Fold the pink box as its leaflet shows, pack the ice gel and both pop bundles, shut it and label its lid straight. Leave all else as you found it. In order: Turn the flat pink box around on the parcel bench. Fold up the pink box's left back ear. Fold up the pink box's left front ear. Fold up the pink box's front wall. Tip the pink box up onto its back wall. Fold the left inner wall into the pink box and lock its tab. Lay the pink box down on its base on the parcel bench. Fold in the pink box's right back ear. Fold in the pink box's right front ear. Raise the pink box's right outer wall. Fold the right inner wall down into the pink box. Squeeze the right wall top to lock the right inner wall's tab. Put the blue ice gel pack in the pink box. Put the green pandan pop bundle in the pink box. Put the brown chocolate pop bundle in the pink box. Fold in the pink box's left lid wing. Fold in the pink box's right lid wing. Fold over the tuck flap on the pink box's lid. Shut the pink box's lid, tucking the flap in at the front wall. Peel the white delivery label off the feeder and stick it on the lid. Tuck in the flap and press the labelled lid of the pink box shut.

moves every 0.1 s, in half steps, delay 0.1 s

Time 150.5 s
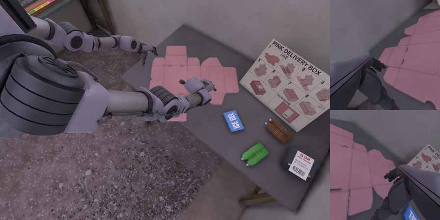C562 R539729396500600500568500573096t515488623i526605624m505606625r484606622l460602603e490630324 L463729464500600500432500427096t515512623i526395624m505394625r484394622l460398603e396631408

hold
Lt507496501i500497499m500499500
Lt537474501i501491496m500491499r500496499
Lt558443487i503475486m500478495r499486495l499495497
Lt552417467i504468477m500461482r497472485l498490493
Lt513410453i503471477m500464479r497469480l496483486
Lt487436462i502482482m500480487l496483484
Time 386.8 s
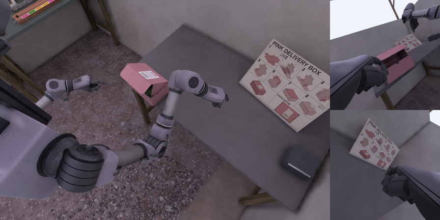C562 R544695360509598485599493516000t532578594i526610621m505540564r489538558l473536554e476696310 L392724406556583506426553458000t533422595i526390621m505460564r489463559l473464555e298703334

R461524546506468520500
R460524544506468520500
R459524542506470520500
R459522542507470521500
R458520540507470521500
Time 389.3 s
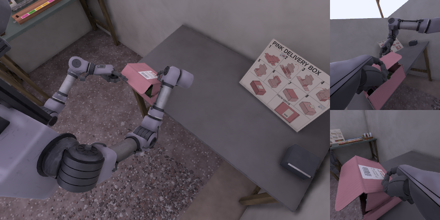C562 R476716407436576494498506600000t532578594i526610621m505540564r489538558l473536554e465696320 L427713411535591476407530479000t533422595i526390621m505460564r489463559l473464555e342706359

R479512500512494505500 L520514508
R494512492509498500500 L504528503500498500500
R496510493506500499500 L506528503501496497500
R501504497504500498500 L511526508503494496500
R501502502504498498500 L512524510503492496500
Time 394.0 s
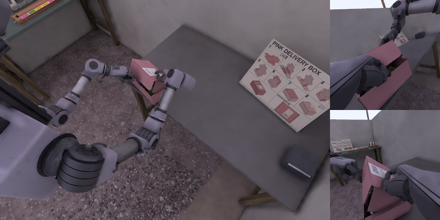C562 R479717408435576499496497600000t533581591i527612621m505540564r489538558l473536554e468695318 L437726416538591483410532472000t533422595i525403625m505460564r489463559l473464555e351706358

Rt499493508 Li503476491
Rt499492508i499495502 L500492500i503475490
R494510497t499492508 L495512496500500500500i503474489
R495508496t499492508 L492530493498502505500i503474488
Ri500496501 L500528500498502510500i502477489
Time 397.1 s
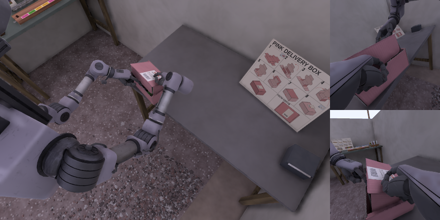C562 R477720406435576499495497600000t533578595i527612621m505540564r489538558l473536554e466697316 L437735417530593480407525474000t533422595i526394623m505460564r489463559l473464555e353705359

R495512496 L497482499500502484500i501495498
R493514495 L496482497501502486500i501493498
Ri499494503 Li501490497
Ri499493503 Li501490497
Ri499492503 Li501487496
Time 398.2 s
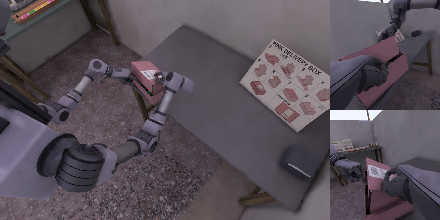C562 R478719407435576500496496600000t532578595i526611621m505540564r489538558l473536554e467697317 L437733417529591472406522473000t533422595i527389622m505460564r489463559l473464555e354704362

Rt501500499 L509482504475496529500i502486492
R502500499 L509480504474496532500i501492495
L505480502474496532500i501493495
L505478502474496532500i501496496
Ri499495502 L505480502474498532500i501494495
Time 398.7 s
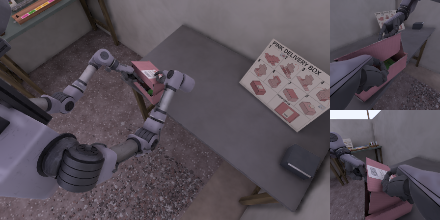C562 R478718407435576499495498600000t533578594i526607622m505540564r489538558l473536554e467696318 L437728417503587451406485469000t533422595i527383619m505460564r489463559l473464555e363696373

L505482502475498529500i500496496
R498504496i500497501 L503480501484498517500i501495495
R497506495i500497501 L503480501i500500499
R494508494i500497501 L500478500i500502500
R494510497i500496501 L500478500
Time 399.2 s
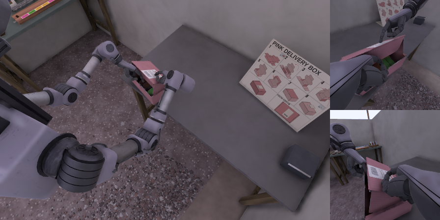C562 R478719407435576499495497600000t533578594i526610622m505540564r489538558l473536554e467696317 L438723416494582443409473470000t533422595i527384617m505460564r489463559l473464555e368690378

R495508498 L501484502i500501501
Li500500501
hold
Ri500496502 Li500499500
Li500498499
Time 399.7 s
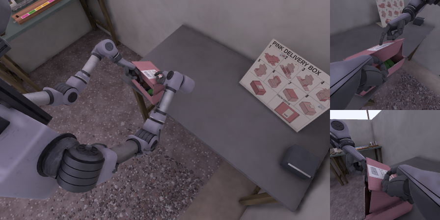C562 R478719407435576499496497600000t533578594i526610621m505540564r489538558l473536554e467697317 L438721416494582443409473470000t533422595i527388620m505460564r489463559l473464555e368689378

Li500498499
Li500498499
L499500503502500499500i500499500
R497502499 L496498500510500488500
R500500500 L491496500518502475500i500499500
L491500500523502467500
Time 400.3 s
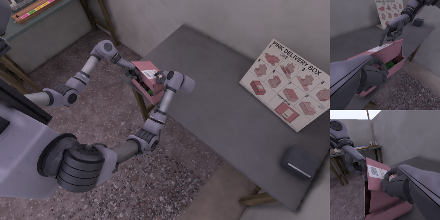C562 R478719407435576499495497600000t533578594i526609622m505540564r489538558l473536554e467696317 L437721417501586448406483469000t533422595i526390621m505460564r489463559l473464555e365693375

R498502501 L496508500523502467500
R497502499 L497514499522502468500
R496504497i500497500 L497518499523504470500
R496506497i500498500 L498524501524504469500
R495508496 L498526501521502471500
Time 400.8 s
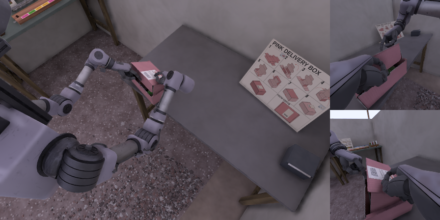C562 R478719407435576498495498600000t533578594i526609621m505540564r489538558l473536554e467696317 L437725417526591466405517473000t533422595i526391622m505460564r489463559l473464555e356701367

R495510496 L497526499515500476500i500496498
R493510495 L496522497510500485500
R494510497 L495518496505500493500i501495498
R495510496 L495514496i500496499
R495510496 L495508496
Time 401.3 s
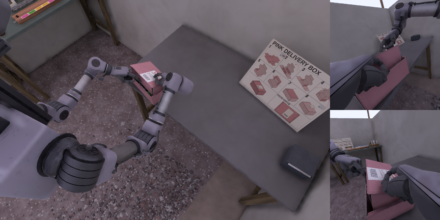C562 R476722406435576498495498600000t533578594i526610621m505540564r489538558l473536554e466698316 L436730417537589473408530475000t533422595i526390621m505460564r489463559l473464555e352704362

R495510496 L495504496i500496499
L496502497
hold
hold
L496498500i501495498
Ri500497502 L468494499
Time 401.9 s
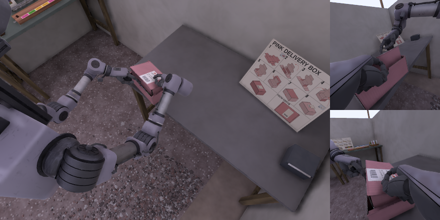C562 R476723405435576498495498600000t533578594i526610621m505540564r489538558l473536554e465698315 L436731416537589473408530475000t533422595i526390622m505460564r489463559l473464555e351705361

R497504499 L439488501
R491516496501498497500 L423482514i500496498
R485524492502500495500 L427478525i500503501
R474512485505502493500 L433474536i500504501
R462498475509504491500 L435474539i500505502
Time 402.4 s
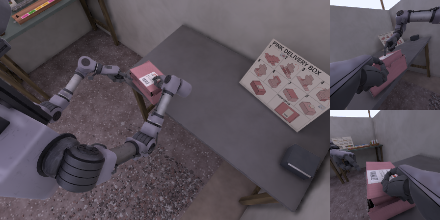C562 R474726404437578499495497600000t533578594i526608623m505540564r489538558l473536554e462701313 L420726420537589473408530475000t533422595i527386620m505460564r489463559l473464555e338704365

R456498469509504491500i500499500 L433474540
R459510470506504490500i500502499 L438476537
R468526478499506485500i500501499 L463484524
R478538484496510480500i500502499
R489532492
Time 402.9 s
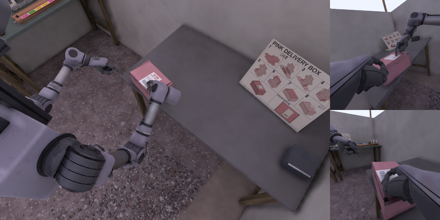C562 R464730398448585506501494600000t533578594i526610621m505540564r489538558l473536554e446707305 L407721429537589473408530475000t533422595i526390622m505460564r489463559l473464555e329700371

R497520495497502495500
R502514499
R500516500
hold
Ri500497501
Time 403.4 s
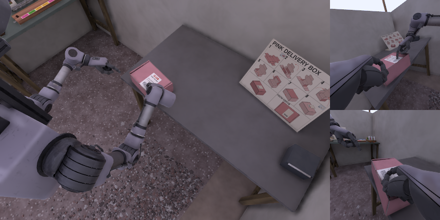C562 R464732398450586507501492600000t533578594i527612620m505540564r489538558l473536554e445708304 L407721429537589473408530475000t533422595i526390622m505460564r489463559l473464555e329700371

R500514500
Ri500496502 L498498501
Ri500495502
hold
R499502498i499494502
R499482498
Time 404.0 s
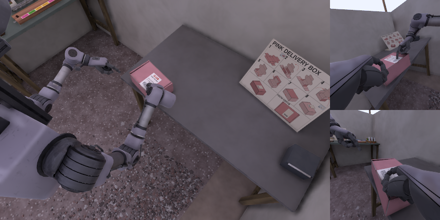C562 R464732398450586508501491600000t533578594i527612620m505540564r489538558l473536554e445708304 L407721429537589473408530475000t533422595i526390622m505460564r489463559l473464555e329700371

R508476516
R523484547i500498501
R526504554i500502499
R517518532i500503499 L501500502
R504524507
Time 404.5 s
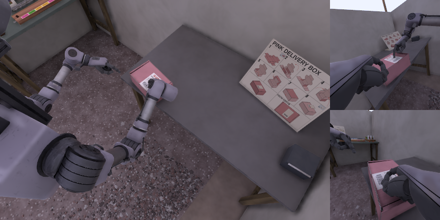C562 R468730405450587505501495600000t533578594i526608622m505540564r489538558l473536554e449704312 L407720429537589473408530475000t533422595i526390622m505460564r489463559l473464555e329700371

hold
R498504496
R499490498
R513484511
R541486535
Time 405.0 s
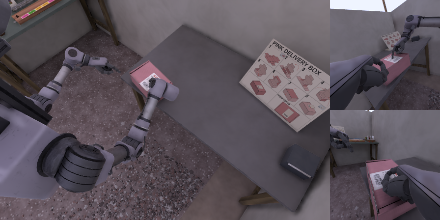C562 R468730405450586506501494600000t533578594i526610621m505540564r489538558l473536554e450703313 L407721429537589473408530475000t533422595i526390622m505460564r489463559l473464555e329700371

R548500540
R530516523
R506524503
hold
R498504496
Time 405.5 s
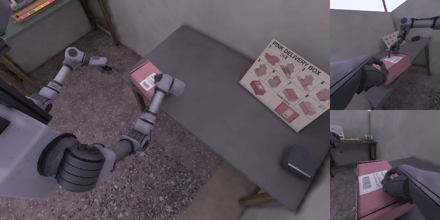C562 R476731411450586506501494600000t533578594i527612621m505540564r489538558l473536554e456700317 L407721429537589473408530475000t533422595i526390622m505460564r489463559l473464555e329700371

R497490499
R497466495i500497501
R497438490
R494430476i500500501
R489442454i500501500
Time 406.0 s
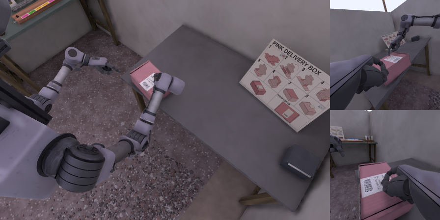C562 R475720409450587506502494600000t533578594i526610621m505540564r489538558l473536554e456700317 L407721429537589473408530475000t533422595i526390622m505460564r489463559l473464555e329700371

R482458432
R480464424
R482466423
R481466426
R484474440
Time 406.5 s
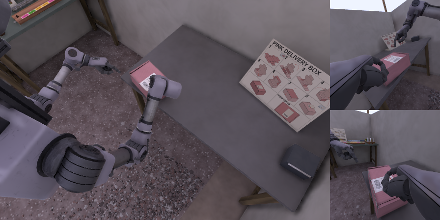C562 R470711393451587506502495600000t533578594i526610621m505540564r489538558l473536554e454706304 L407721429537589473408530475000t533422595i526390622m505460564r489463559l473464555e329700371

R492486468
hold
R501500502
hold
hold
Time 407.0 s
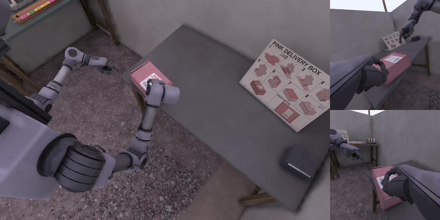C562 R469709387450587505501495600000t533578594i526610621m505540564r489538558l473536554e454707301 L407721429537589473408530475000t533422595i526390622m505460564r489463559l473464555e329700371

hold
hold
hold
hold
hold
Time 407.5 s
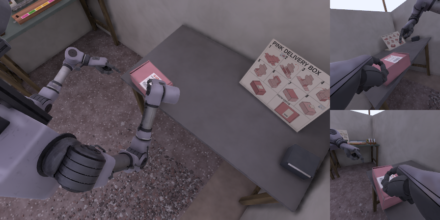C562 R469709387450587505501495600000t533578594i526610621m505540564r489538558l473536554e454707301 L407721429537589473408530475000t533422595i526390622m505460564r489463559l473464555e329700371

hold
hold
hold
hold
hold
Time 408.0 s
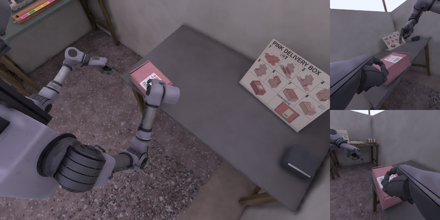C562 R469709387450587505501495600000t533578594i526610621m505540564r489538558l473536554e454707301 L407721429537589473408530475000t533422595i526390622m505460564r489463559l473464555e329700371

done
